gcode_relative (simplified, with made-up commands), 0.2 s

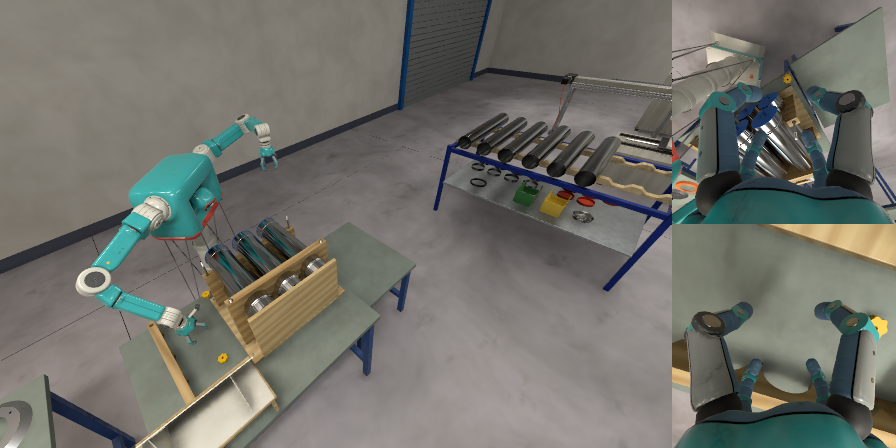R 151 -535 271, 2 26 -96, 29 -93 -25, 87, tips 0 -50 123, 50 0 123, 0 50 123, -50 0 123. L 416 268 692, 0 1 -100, 51 86 1, 66, tips 0 40 123, 39 0 123, 0 -40 123, -40 0 123. Base. Camera 891 -1196 1464, -6 77 -64, 100 4 -4

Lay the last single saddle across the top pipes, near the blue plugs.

T1 G91 G1 X-3.4 Y-16.9 Z5.5 A-2.0 B-0.4 C-1.8 S86.8
T2 G91 G1 X0.0 Y0.0 Z0.0 A0.0 B0.0 C0.0 S65.7
